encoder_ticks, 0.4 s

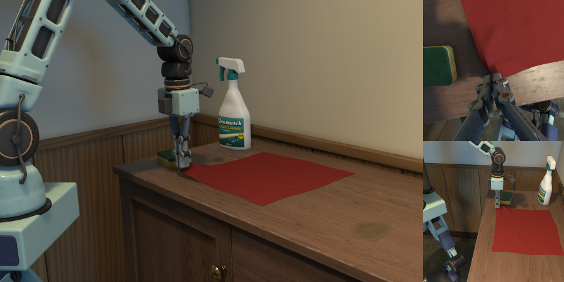R joints -51 24 7 106 -3 50 12, 291 390 45, 0 1 -100, 73 -68 0, 2. Torso joints 281. Camera 568 -978 429, -14 96 -24, 99 13 -5
1472,2319,2124,3252,2010,2620,2182,2,281

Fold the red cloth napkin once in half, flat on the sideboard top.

1523,2323,2119,3108,2019,2762,2116,4,281
